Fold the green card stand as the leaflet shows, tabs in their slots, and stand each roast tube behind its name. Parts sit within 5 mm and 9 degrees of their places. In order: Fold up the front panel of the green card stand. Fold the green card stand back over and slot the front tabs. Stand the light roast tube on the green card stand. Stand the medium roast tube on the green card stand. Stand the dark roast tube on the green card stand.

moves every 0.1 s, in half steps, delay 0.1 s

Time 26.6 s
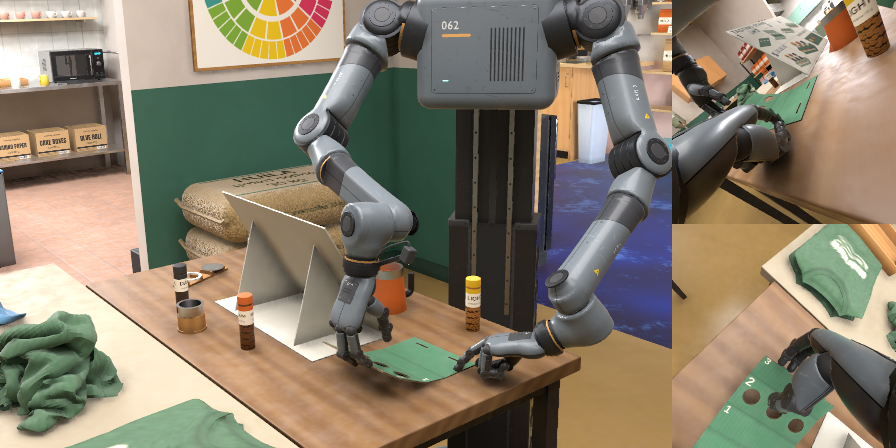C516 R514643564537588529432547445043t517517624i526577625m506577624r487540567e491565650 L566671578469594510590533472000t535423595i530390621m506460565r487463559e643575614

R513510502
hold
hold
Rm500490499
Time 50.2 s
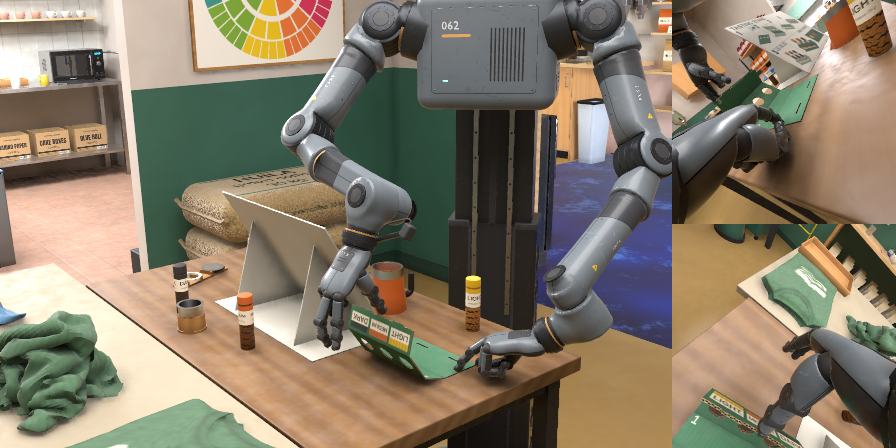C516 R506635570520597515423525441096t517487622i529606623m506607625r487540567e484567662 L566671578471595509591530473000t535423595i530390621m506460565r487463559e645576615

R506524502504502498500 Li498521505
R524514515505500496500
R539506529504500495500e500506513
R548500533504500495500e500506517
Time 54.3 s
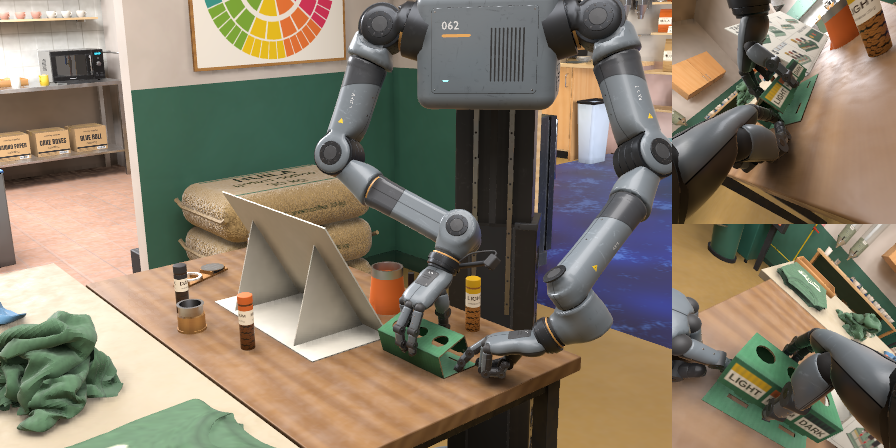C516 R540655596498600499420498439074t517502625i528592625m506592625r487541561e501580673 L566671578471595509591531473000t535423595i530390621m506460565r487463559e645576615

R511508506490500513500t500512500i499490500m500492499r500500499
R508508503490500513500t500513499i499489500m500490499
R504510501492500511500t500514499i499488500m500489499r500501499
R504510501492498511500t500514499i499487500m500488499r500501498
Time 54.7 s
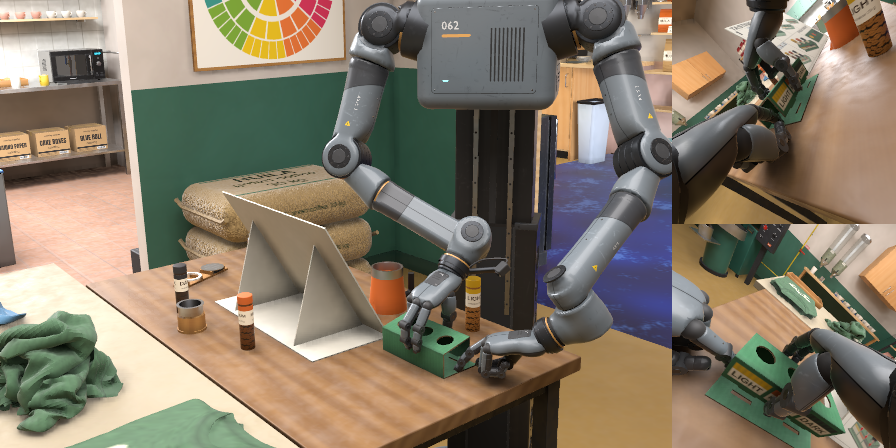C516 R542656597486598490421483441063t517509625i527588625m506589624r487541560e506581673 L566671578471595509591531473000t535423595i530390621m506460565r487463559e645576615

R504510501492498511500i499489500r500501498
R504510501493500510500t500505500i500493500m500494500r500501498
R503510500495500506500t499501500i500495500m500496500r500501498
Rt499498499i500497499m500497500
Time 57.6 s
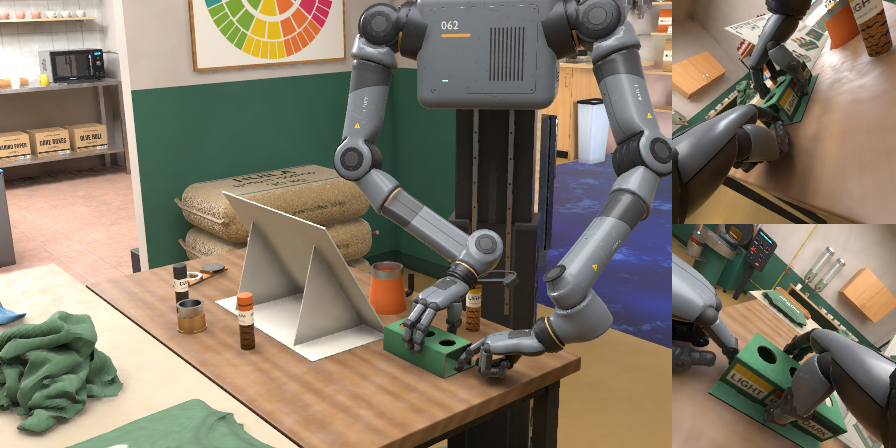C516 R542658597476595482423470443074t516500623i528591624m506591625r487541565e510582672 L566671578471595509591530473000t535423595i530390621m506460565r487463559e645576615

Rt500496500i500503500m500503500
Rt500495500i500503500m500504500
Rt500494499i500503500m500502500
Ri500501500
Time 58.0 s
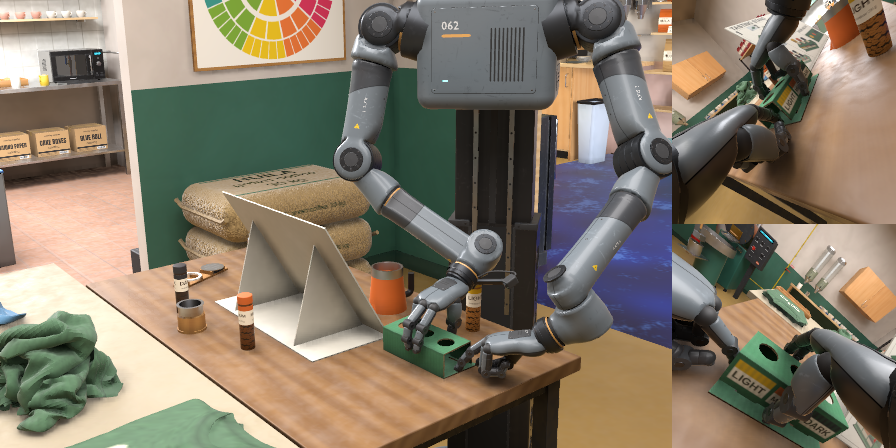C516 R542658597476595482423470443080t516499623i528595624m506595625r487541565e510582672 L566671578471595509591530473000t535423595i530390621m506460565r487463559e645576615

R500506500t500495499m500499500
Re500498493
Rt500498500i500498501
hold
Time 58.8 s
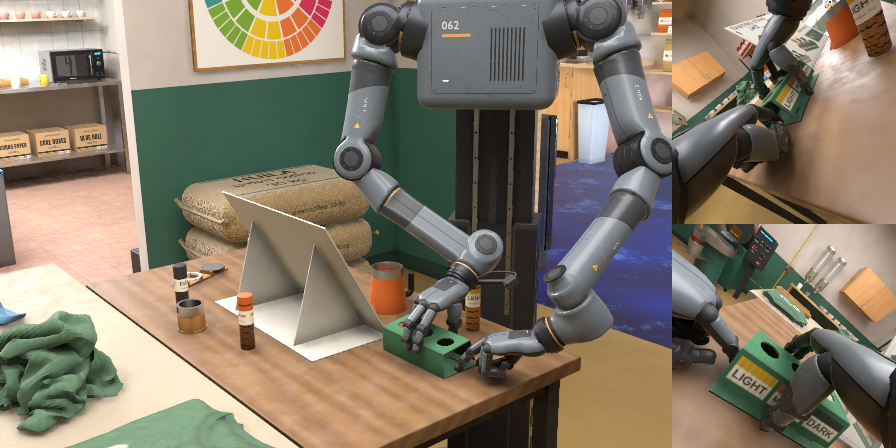C516 R542659597476595482423470443086t516493623i528597624m506595625r487540566e510582671 L567671578471595509591530473000t535423595i530390621m506460565r487463559e645575615

R500500497504500498500t501533500i499482501m500484499
R498504496505500494500r500500497
R500506497507500490500t501520497i499485499m500484497r500501497
R501508498508500489500t501514496i499484498m500485498
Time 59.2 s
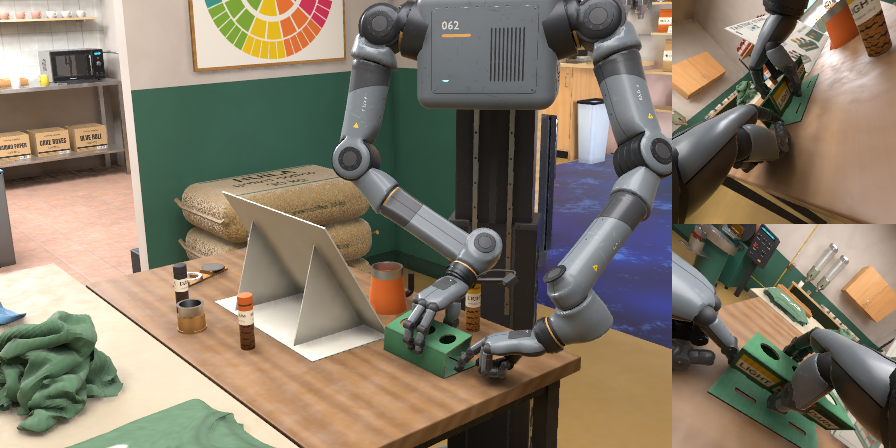C516 R542658597478596484423473442050t517519625i527586625m506586624r487541561e509582672 L566671578471595509591530473000t535423595i530390621m506460565r487463559e645575615

R503510500508500489500t500507498i499488499m500488499r500501497
R503510500508500489500t500502499i500491499m500491500
Rt500499500i500494499m500494500r500501498
R503512502t500498500m500495500
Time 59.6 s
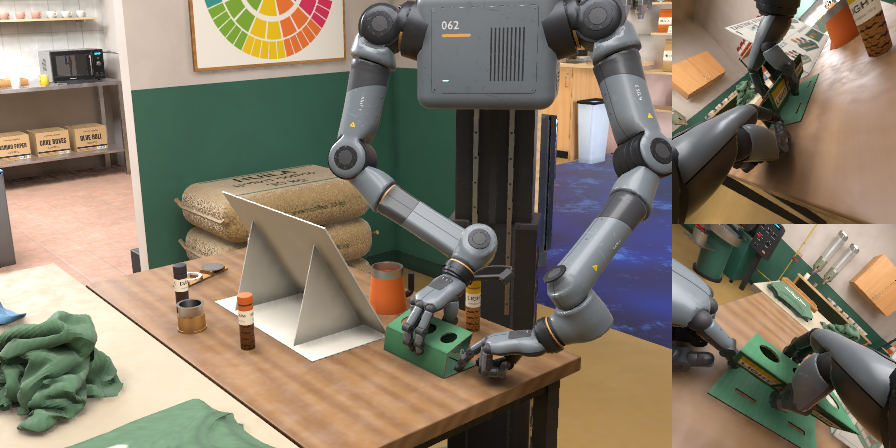C516 R542658597484598488421480442049t516518623i527584625m506584624r487542557e507581672 L567671578471595509591530473000t535423595i530390621m506460565r487463559e645575615

Rt500498500i500495500r500500501
Rt500499500i500496500m500496500r500499502 Li498521505
Rr500499503
Rt500501500r500499503
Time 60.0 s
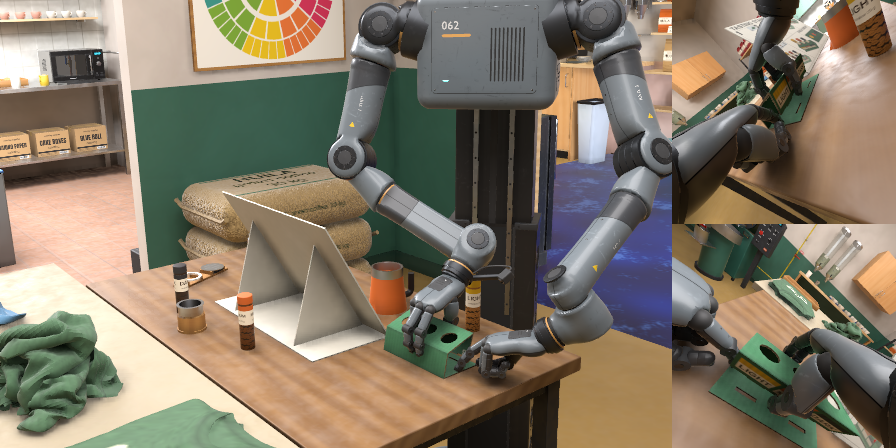C516 R542659597485598489421481442056t516512623i527585624m506585625r487542558e507582672 L567671578471595509591530473000t535423595i530390621m506460565r487463559e645575615

Rt500501500m500496500r500499504
Ri500496500
Rt501501500r500500503
Rr500500503
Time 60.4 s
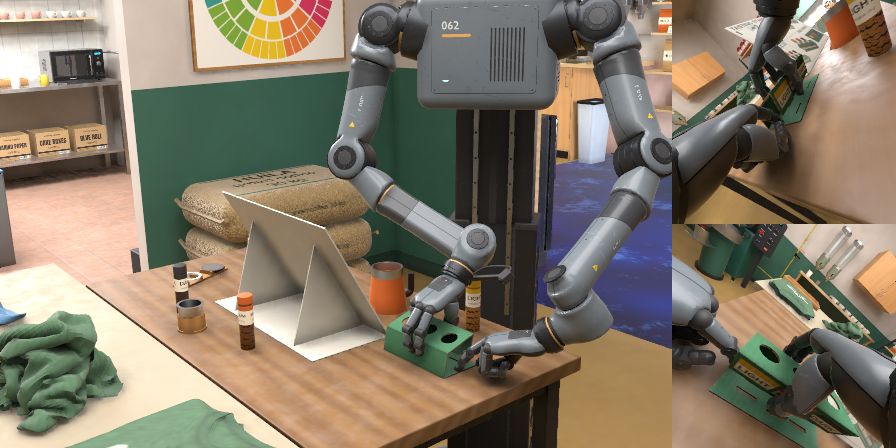C516 R542659597485598489421481441058t516511623i527585624m506585625r487541561e507582672 L567671578471595509591530473000t535423595i530390621m506460565r487463559e645575615

hold
Rr500500503
Rr500499504
Rr500501506
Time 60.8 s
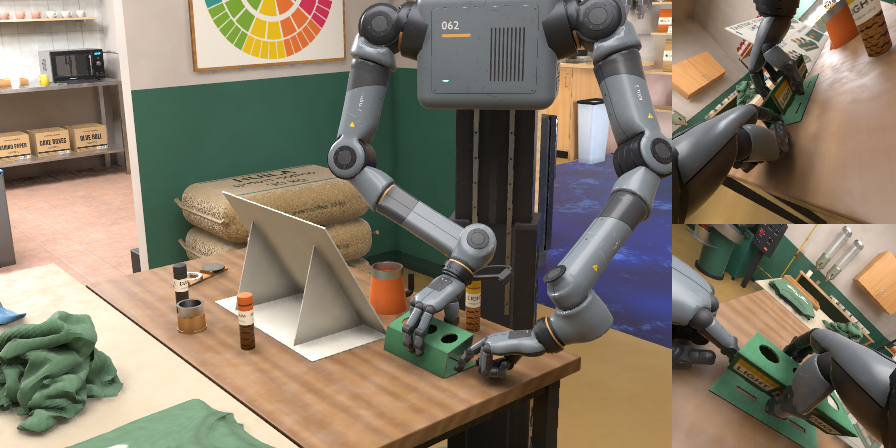C516 R542659597485598489421481441060t517509623i527585624m506585625r487541563e507582672 L567671578471595509591530473000t535423595i530390621m506460565r487463559e645575615

Rr500501506
Rr500501506
Rr500501506
Rr500501506
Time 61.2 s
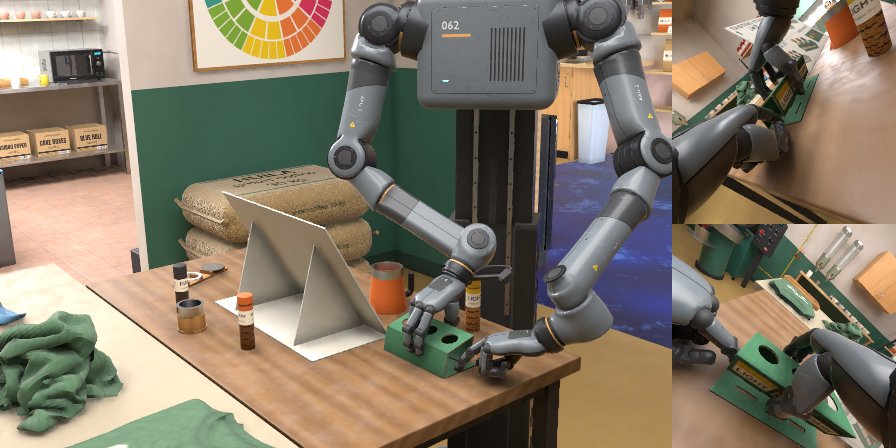C516 R542659597484598489421481441060t517509623i527585624m506585625r487541567e507582672 L567671578471595509591530473000t535423595i530390621m506460565r487463559e645575615

Rr500502506
hold
hold
hold
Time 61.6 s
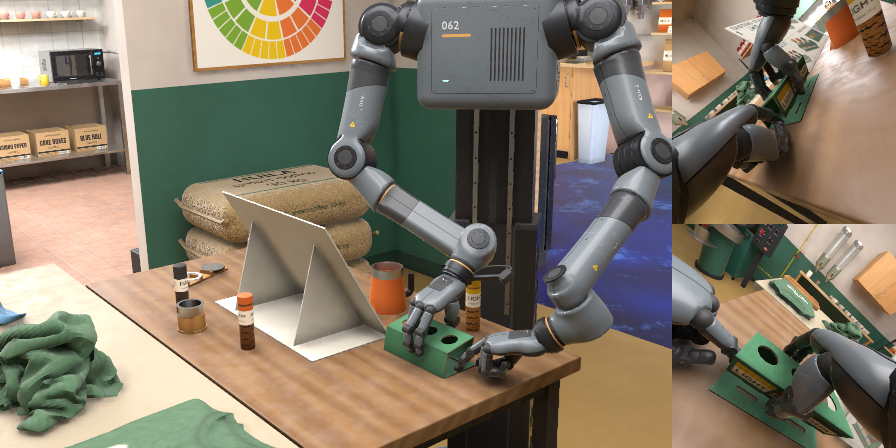C516 R542659597484598489421481441061t517508623i527586624m506586625r487542570e507582672 L567671578471595509591530473000t535423595i530390621m506460565r487463559e645575615

hold
Rt498488499i500499500m500499500r500497501
Rt498485499i500500501m500499500r500495499
Rt498486499i500499500m500499500
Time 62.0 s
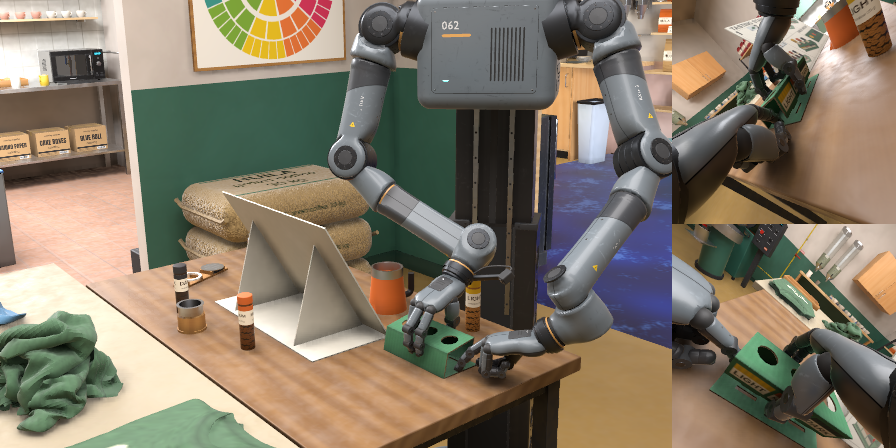C516 R543659597485598490421481441073t515497623i527587624m506586625r487540571e507582672 L567671578471595509591530473000t535423595i530390621m506460565r487463559e645575615

Rt498489498i500499500r500496500
Rt499497499m500499500r500498503
Rt500506501r500501506
hold
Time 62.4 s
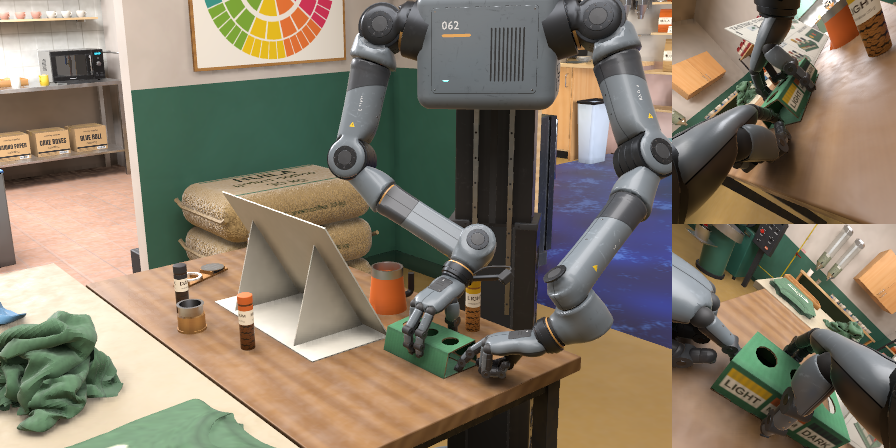C516 R543659598485598490421482441082t514488621i527587624m506587625r487536572e507582672 L567671578471595509591530473000t535423595i530390621m506460565r487463559e645575615

hold
Rr500500505
Rt500502500r500501505
Rr500501506
Rr500502506
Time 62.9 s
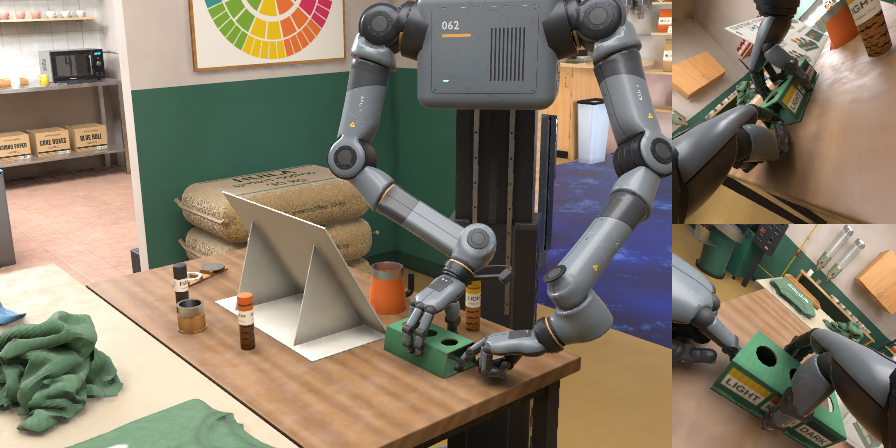C516 R543659598485598490421482441079t515493622i527588624m506588625r487537576e507582672 L567671578471595509591530473000t535423595i530390621m506460565r487463559e645575615

Rr500503507
Rr500503507
hold
hold
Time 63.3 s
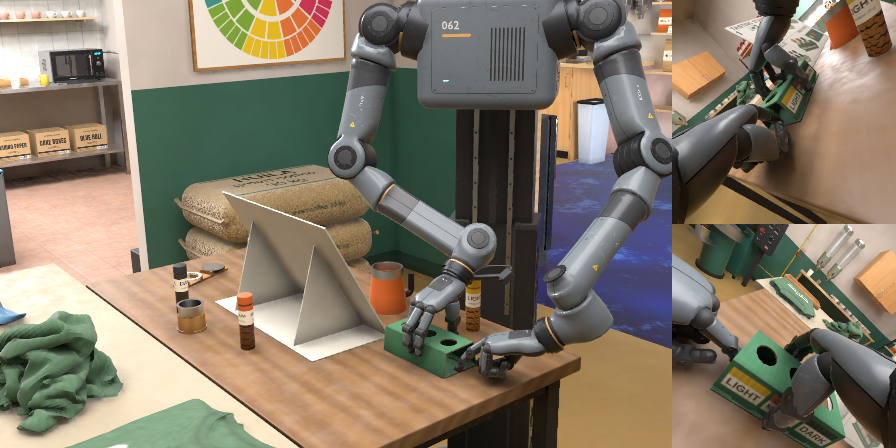C516 R543659598485598490421482441079t515493622i527589624m506589625r487538578e507582672 L567671578471595509591530473000t535423595i530390621m506460565r487463559e645575615

hold
R496508495
R492508494
R490508493
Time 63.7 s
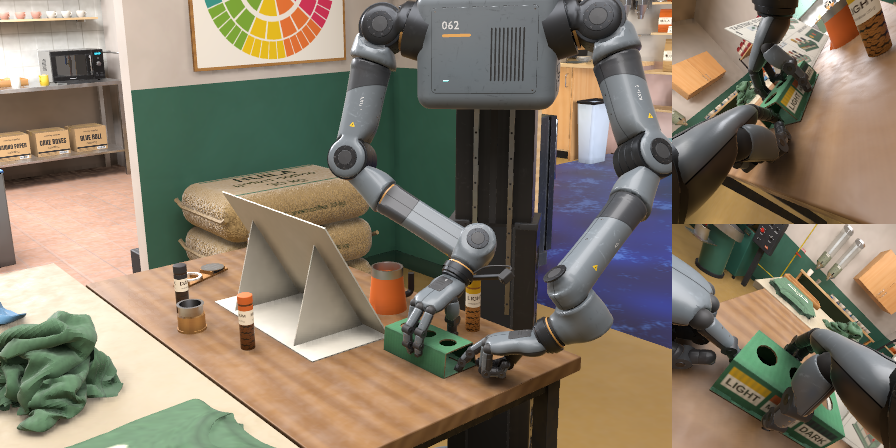C516 R542659597485598490421482441080t515493622i527589624m506589625r487538578e507582672 L567671578471595509591530473000t535423595i530390621m506460565r487463559e645575615

R490508493
R492508494r500497501
Rr500496500
Ri500498500m500498500r500495499
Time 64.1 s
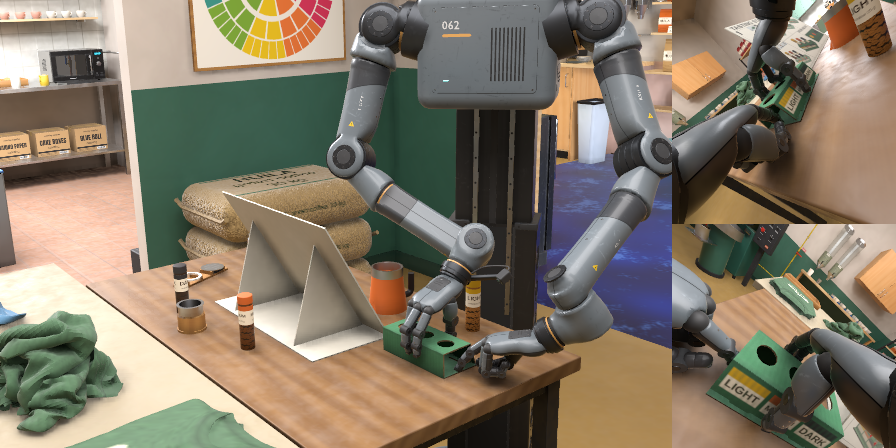C516 R541659597485598490421483441080t515491622i527588624m506588625r487537579e507581672 L567671578471595509591530473000t535423595i530390621m506460565r487463559e645575615

Rr500496500
Ri500499500m500499500r500498502
Rr500501505
Rt501512502r500503507
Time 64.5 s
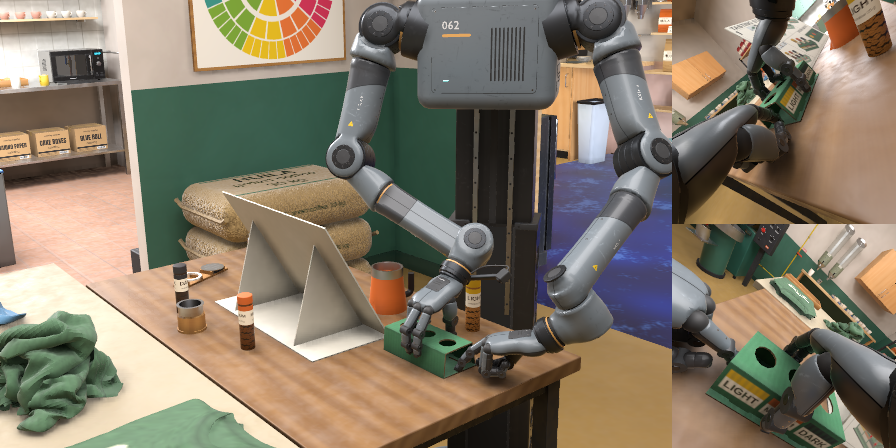C516 R541659597486598490421483441079t515491622i527586624m506586625r488533578e506581672 L567671578471595509591530473000t535423595i530390621m506460565r487463559e645575615

Rt502519502r500504508
Rr500504508
Rt501515502i500498500m500498500r500504508
Rt501512501i500496500m500496499r500504507
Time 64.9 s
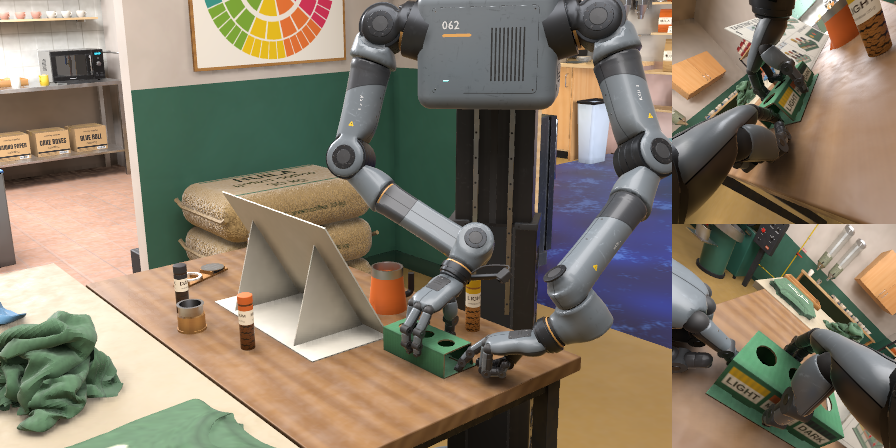C516 R541658597485598491421482441074t515497623i527588624m506588625r488536581e507581672 L567671578471595509591530473000t535423595i530390621m506460565r487463559e645575615

Rt501510501
hold
hold
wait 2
R495506496 Li498522505
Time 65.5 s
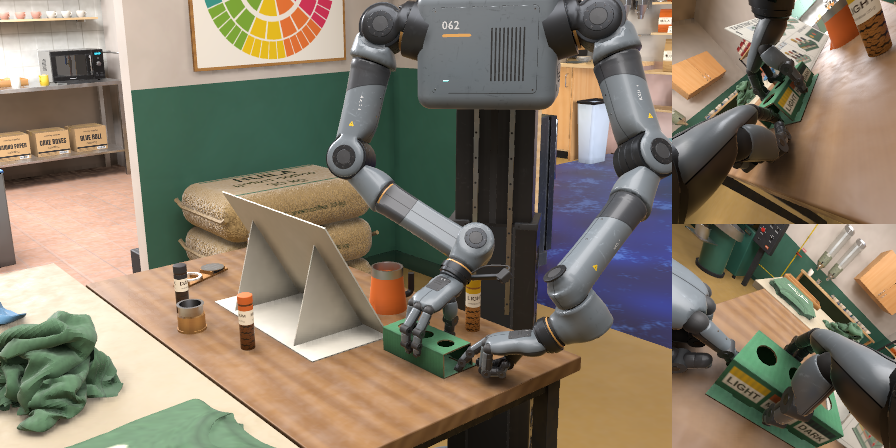C516 R541658597485598491421482441074t515498623i527588624m506588625r488536581e507581672 L567671578471595509591530473000t535423595i530390621m506460565r487463559e645575615

R495504496
R496504495
hold
R497504498
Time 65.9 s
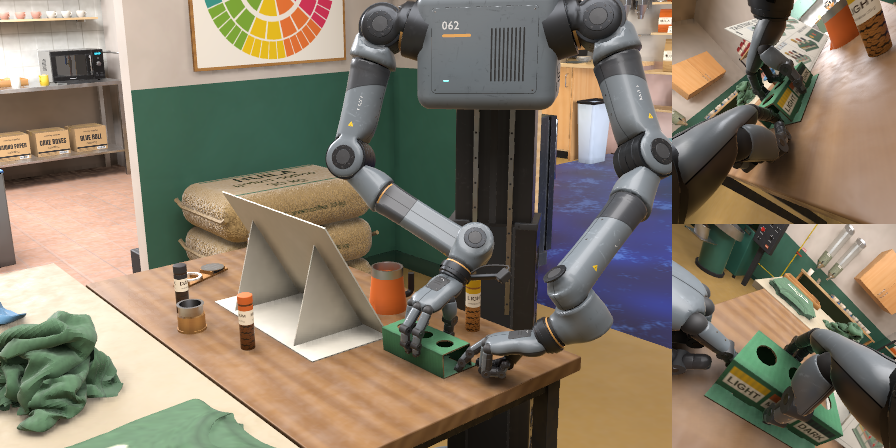C516 R541658596485598491421483441073t515499623i527588624m506588625r488537582e506581672 L566671578471595509591530473000t535423595i530390621m506460565r487463559e645575615

Li498521505
Rt501510501r500498502
Rt501511500r500496500
Rt501512500r500495499 L508520499
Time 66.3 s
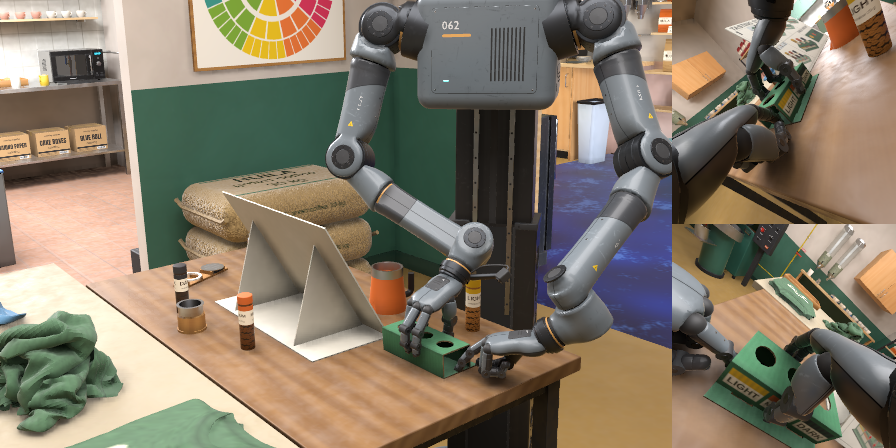C516 R541658596485598490421482441070t516500623i527587624m506587625r488536584e506581672 L567671578471595509591530473000t535423595i530390621m506460565r487463559e645575615

R500504497r500495499 L503508500496502489500
Rt501512501r500497499 L500494497
Rr500501500 L508490489497502490500
L519488477i498516503
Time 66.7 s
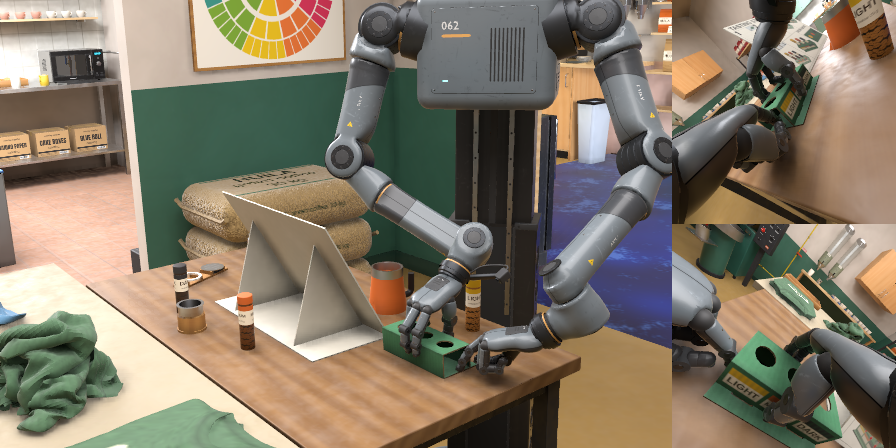C516 R541658596486598490421483441070t516500623i527587624m506587625r488532582e506581672 L566668578473596508592528472000t535423595i528400624m506460565r487463559e647575615

L526470472e529482484
Rr500505503 L523446469i500496499e545476483
L524430471i502482496e551472485
Rr500505503 L523418472i502481496
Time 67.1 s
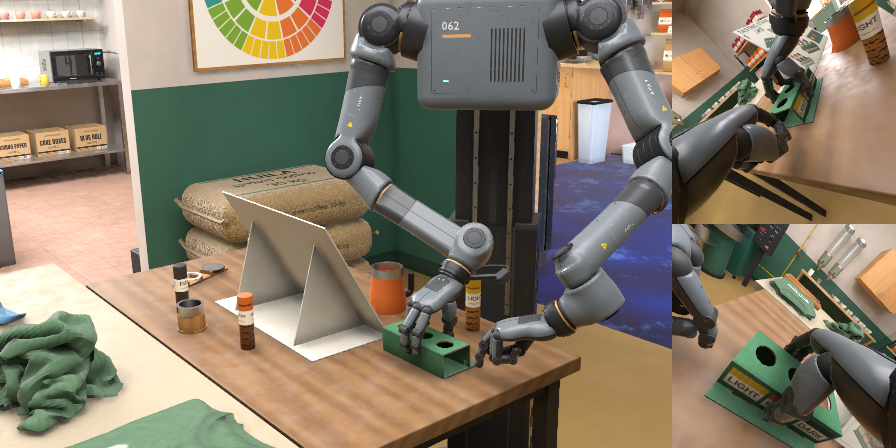C516 R541658596486598490421483441070t516501623i527588624m506588625r488535582e506581672 L571660571475597508592526471000t535423595i528408625m506460565r487463559e653572612

Rt501510501r500504505 L518412479i501487496
Rr500503505 L511410486i501495498
Ri499495500r500501504 L505416494i500498499
L501424498
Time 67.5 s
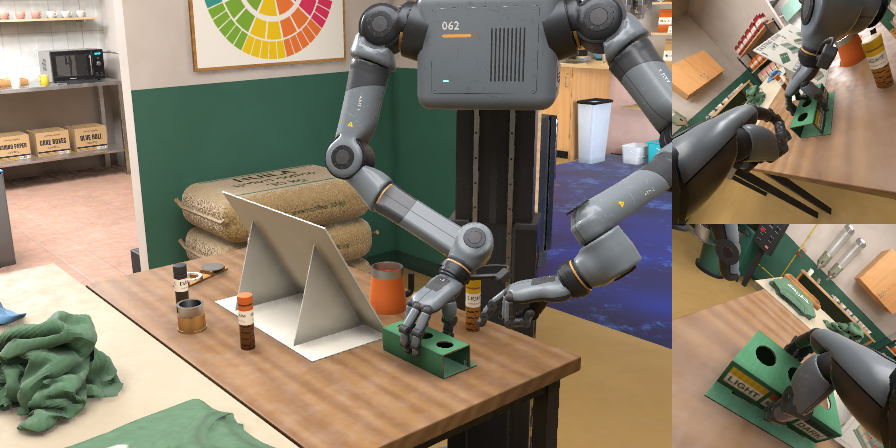C516 R541658596485598490421483441070t516502624i527588624m506588625r488537583e506581672 L575640567475597507592526471000t535423595i529391621m506460565r487463559e664565610

L499440502
L499456502
L500476500
hold
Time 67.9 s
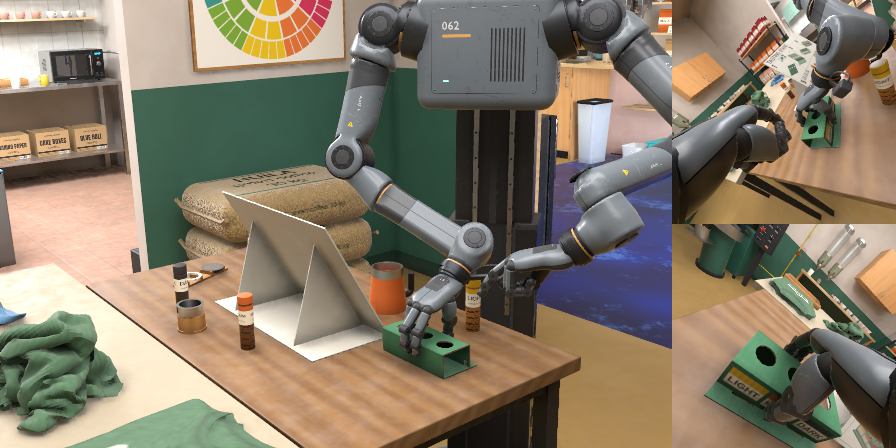C516 R541658596485598491421483441070t516501624i527588624m506588625r488537584e506581672 L575628567475597507592526471000t535423595i529390621m506460565r487463559e670560609

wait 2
L498500499
hold
L498500499
hold
L498500499
hold
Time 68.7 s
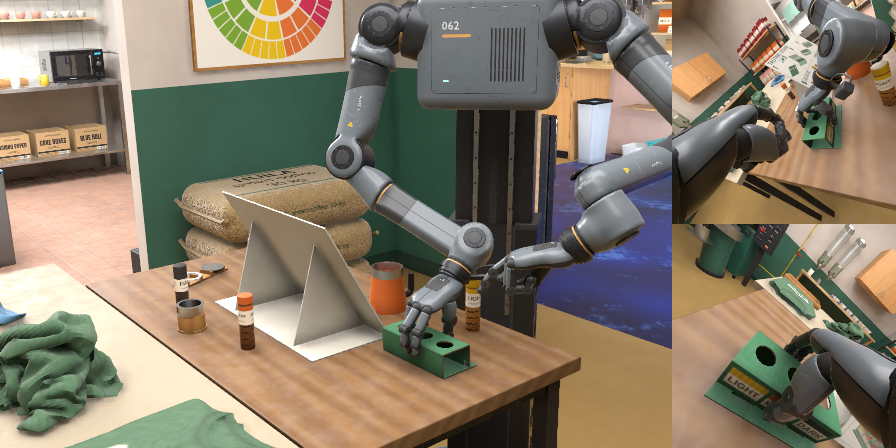C516 R541658596485598491421483441070t516501624i527588624m506588625r488537584e506581672 L574628567475597508592526471000t535423595i529390621m506460565r487463559e670560609

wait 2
Lt500501501
Lt499515515i500501501m500501512r500500501
Lt493547530i500503502m500489540r500499503
Lt488572526i499506503m500458555r500499504
Lt485570511m500435543r500498506
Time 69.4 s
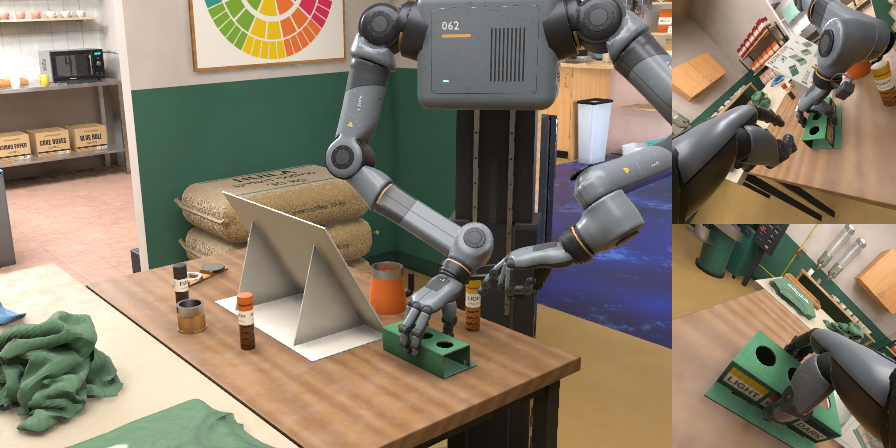C516 R541658596485598491421483441070t516501624i527588624m506588625r488537584e506581672 L574628567475597508592526471027t529465624i529393623m506449606r487462562e670560609

Lt488545499i500501501m500446518
Lt493522496m500471502r500498503
Lt497509498m500490499
Lt499505499m500496500
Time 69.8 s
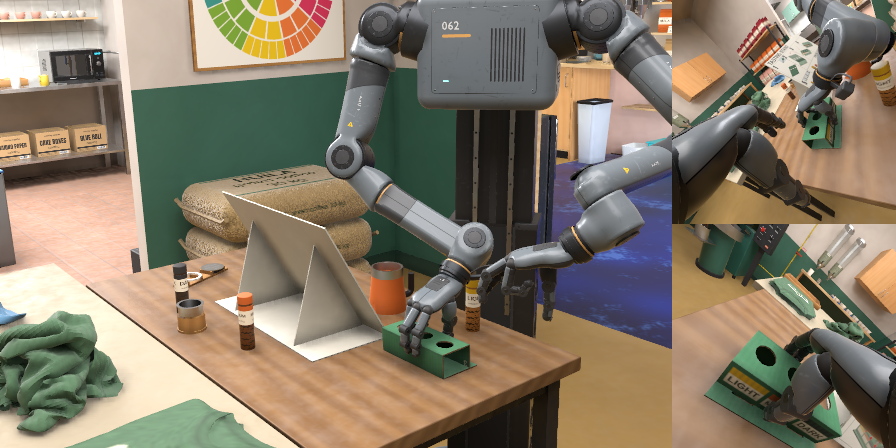C516 R541658596485598491421483441070t516501624i527588624m506588625r488537584e506581672 L574628567475597508592526471096t517512622i529394624m506394624r487460567e670560609

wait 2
R502502501t501506501i500497500m500497500r500499500 Lt500497501i500503501m500504500
R504500501t500501500i500499500m500499500r500500501 Lt500491502i499509501m500510500
R508498503t500499500i500501500m500501500r500501500 Lt499489502i499511501m500512500
R509492504t500499500i500502500m500502500r500501500 L499500502t499489501i499512500m500512500
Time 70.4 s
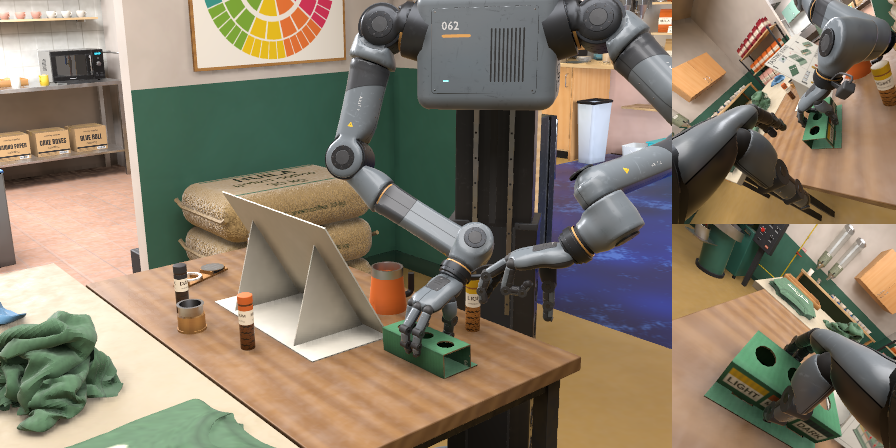C516 R542658596486598490421483441072t516500623i527589624m506589625r488537583e506581672 L574628567475597508592526471086t517505624i528403625m506402625r487460567e670560609

R508480503t500498500i500502500m500502500 L499500512498500499500t500489500i499511500m500512500
R502466501t500498500i500503500m500503500 L498500523498500496500t500491500i499511500m500512500
R494446498501498498500t501494500i501509500m500508500r500500493e472490501 L496498532t500490500i500504500m500505500e515492504
R486428495502494497500t501494500m500509500r500500489e457486501 L493496537498498496500t500497500i500504500m500504500
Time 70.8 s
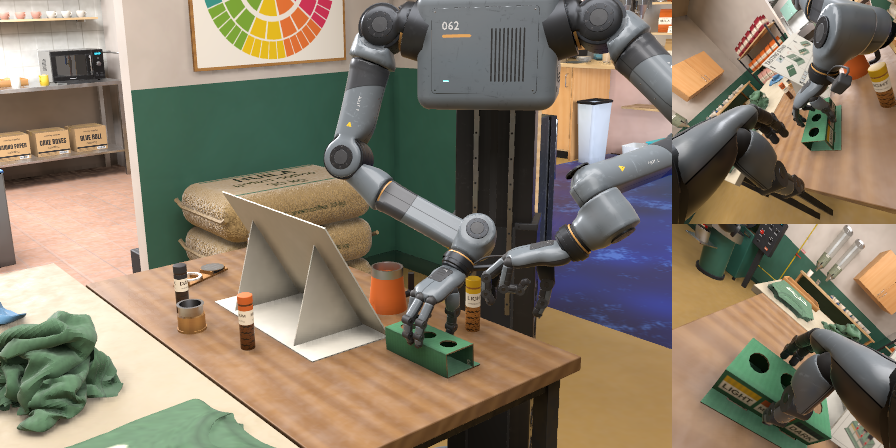C516 R542652597486598490421483441077t516498623i528592624m506592625r487538583e505581673 L574628570477597507593524471062t517494624i527415625m506415625r487460567e671560610

R469418485505486496500t501497500i501506500r500502488e442476504 L493498537499498494500t500498500
R452416477506480495500r500501493e426466505 L493498537499498494500t500498500
R440416473509474492500r500501496 L493498537499498494500t500501500i500499500
R437418471510472490500r500501497 L493498537498498496500t500495500i500503500m500504500r500500499
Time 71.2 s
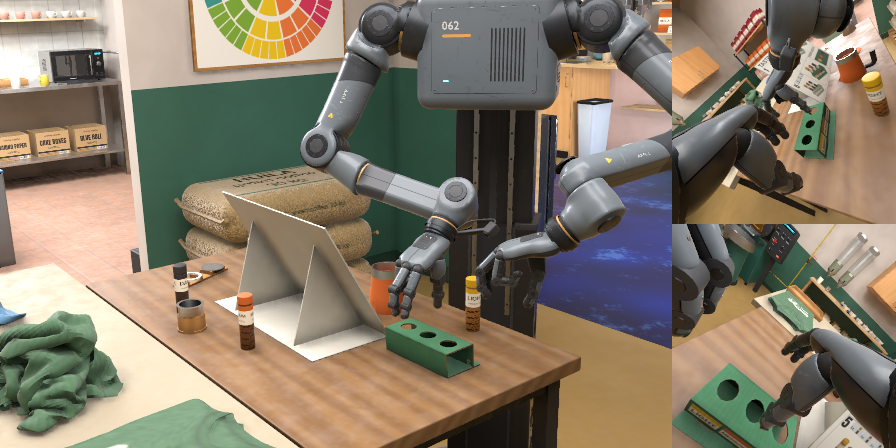C516 R535634593491599493428488431090t517493624i528600624m506599625r487539570e493576674 L573627578481598506594520472056t517490624i527418625m506417625r487460567e674558611

R435418470510472490500 L494498538498498496500t500500499i500501500m500501500r500501500
R435420470510472493500e426436505 L495498536499498494500t500496500i500502500m500502500r500501500
R436426472508470493500e431430506 L495498536499500494500t500501500i500499500m500498500r500500501
R433438476506468495500e435428514 L495498536499500494500m500499500
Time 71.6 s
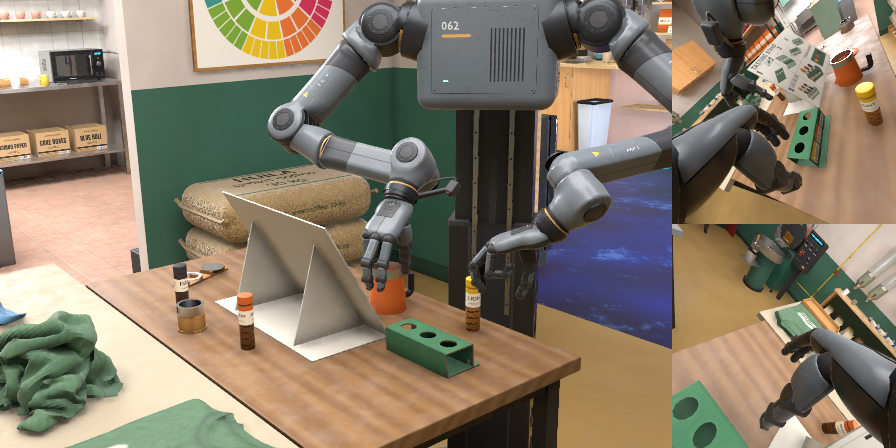C516 R521617587498600499445498416090t517493624i528600624m506600625r487540567e476564676 L572627586484599505595516473052t517488624i527419625m506419625r487460567e677558614

R435450480502466497500e443428520 L494498535498498496500t500501500
R439458482501464498500 L493498537498498496500
R439462485500464500500 L494498538499498494500
R439464485500466500500 L495498536499498494500
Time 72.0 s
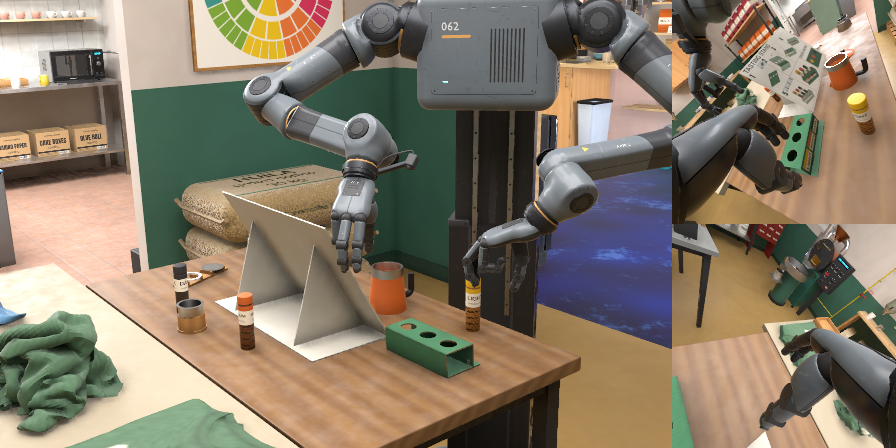C516 R505605583500600501473501404090t517493624i528600624m506600625r487540567e461544681 L570626595489599503596512474054t517489624i527418625m506418625r487460567e678560618

R440464483498466499500 L494498535498498496500
R439466485498464499500 L494498535498498496500
R439470495501464498500 L494498538499500494500
R441474506501466498500 L494498538499500494500
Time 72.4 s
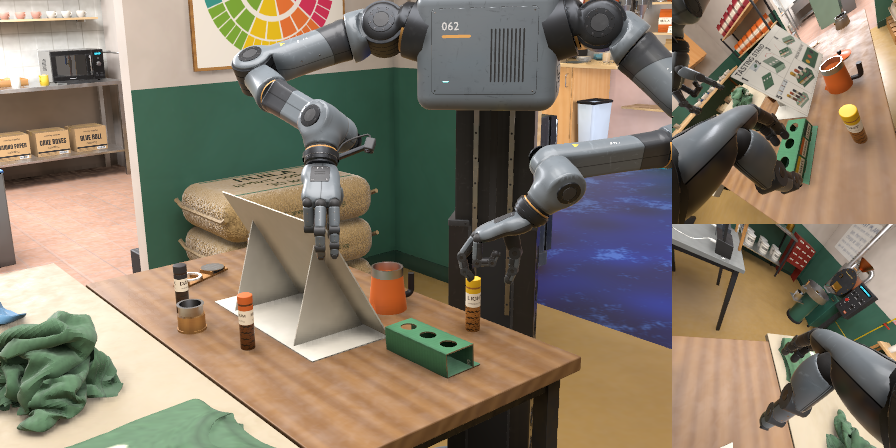C516 R494599580500600501496501400090t517493624i528600624m506600625r487540567e457533684 L569626602492600502596509475054t517489624i527418625m506418625r487460567e678561620

R443484520498466499500 L494498535499498494500
R445494534500466500500 L494498538498498496500
R443496543500464500500 L494498538498498496500
R444498545500464500500 L495498536499498494500
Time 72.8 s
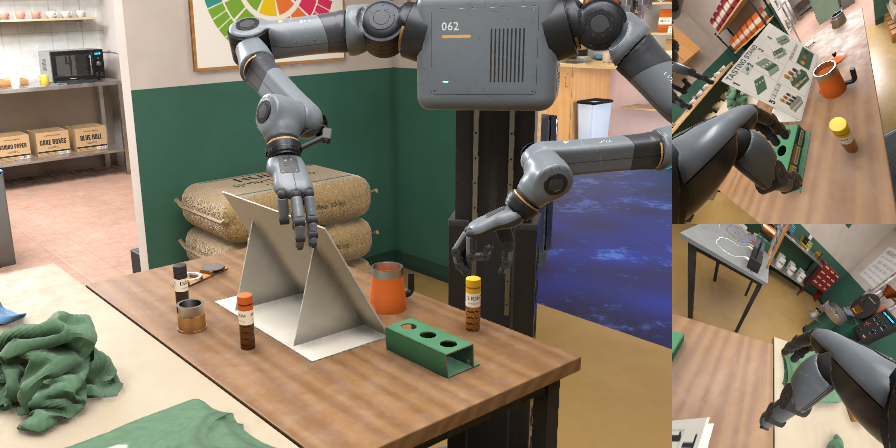C516 R481596585500600501523501403090t517493624i528600624m506600625r487540567e454518689 L568626610495600501597505476054t517489624i527418625m506418625r487460567e678564624

R444500545500466500500 L495500536
R444502548503466500500 L494500535500500497500
R445502551503464500500 L495502536498500496500
R447504558501462498500 L497504535
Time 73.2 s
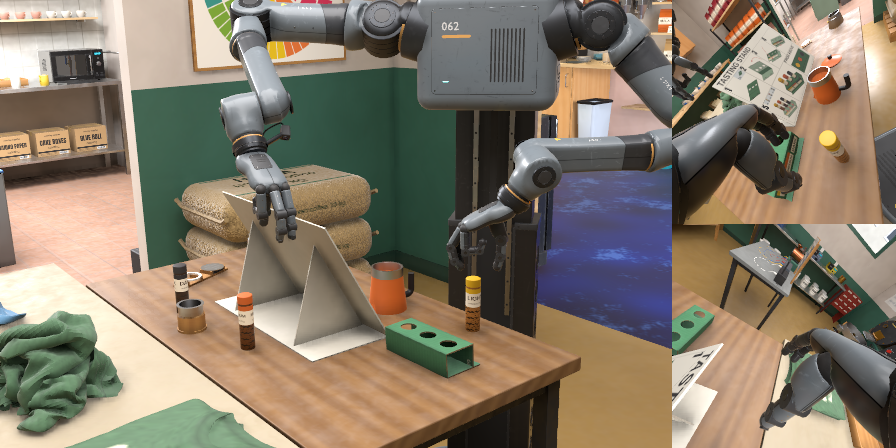C516 R467596597499600500550501414090t517493624i528600624m506600625r487540567e455505695 L567626619499600500597501476054t517489624i527418625m506418625r487460567e677567630

R448510571501462498500 L495506536
R449518579501464498500 L497508538
R450534580503466500500 L498508536
R456552572503470500500 L499508534500498500500
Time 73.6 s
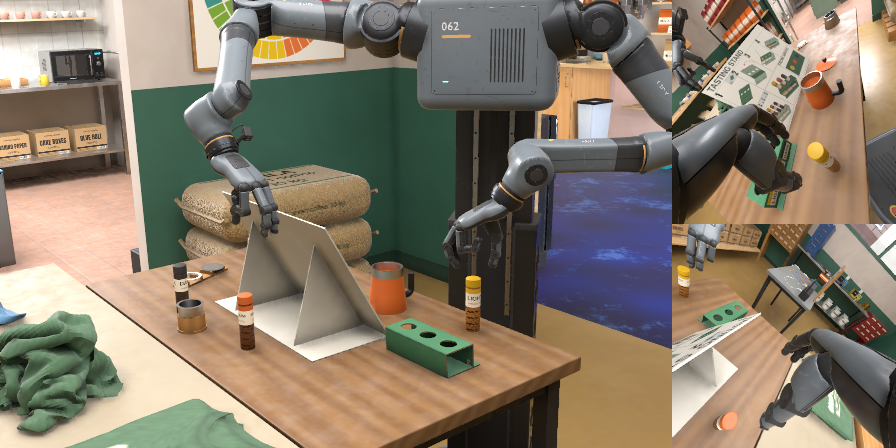C516 R456600613499600500571500430090t517493624i528600624m506600625r487540567e456503699 L567627627500600500597500476054t517489624i527418625m506418625r487460567e677569635

R472574544504482498500 L497508530
R485590516503492500500e491560478 L498506523
R493588502e495558476 L499504514
R498572496e498550479
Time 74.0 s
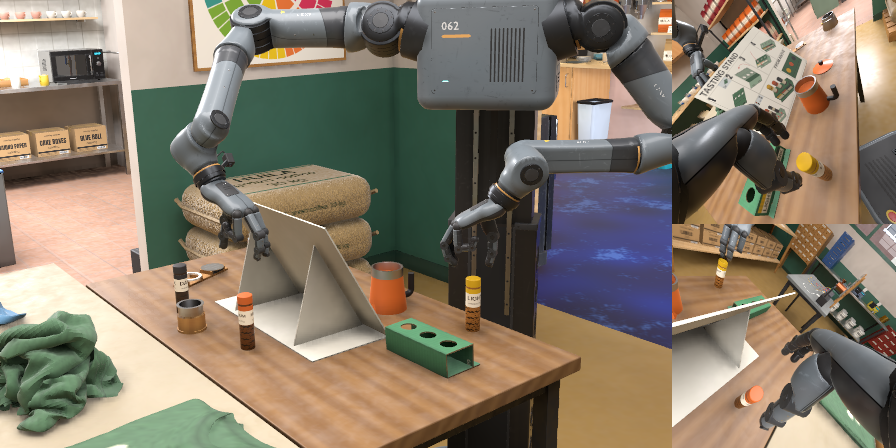C516 R451618619500600501577500437090t517493624i528600624m506600625r487540567e455514695 L566628633500600500597500477054t517489624i527418625m506418625r487460567e676570639

R501552498500500500500e501538486
R500536500e502526491
R500518500
hold
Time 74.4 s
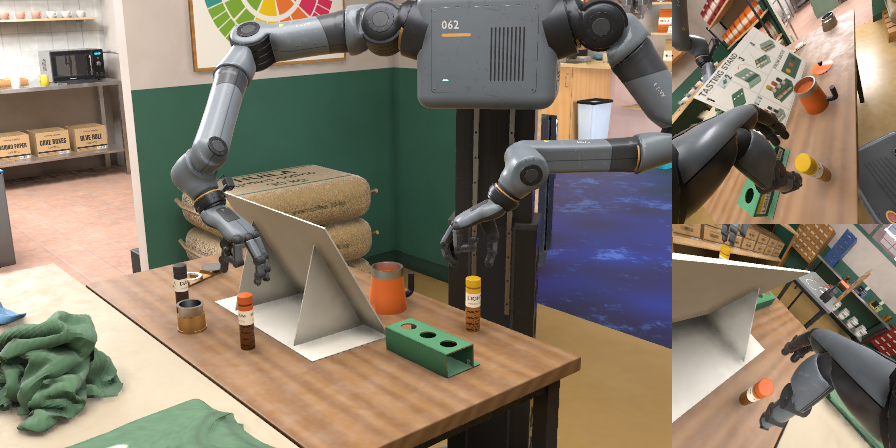C516 R451626618501600501577500437090t517493624i528600624m506600625r487540567e455521693 L566628633500600500597500477054t517489624i527418625m506418625r487460567e676570639

hold
hold
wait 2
R500498503
R502496504 L502502501
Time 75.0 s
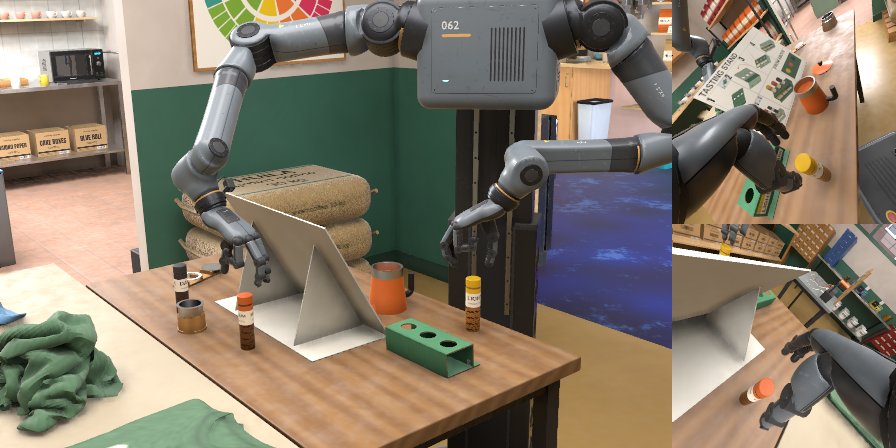C516 R451626619500600501577500437090t517493624i528600624m506600625r487540567e455520693 L566628633500600500597500477054t517489624i527418625m506418625r487460567e676570639

R502496504
hold
hold
Rt500501500i500498501 L502504501m500501500
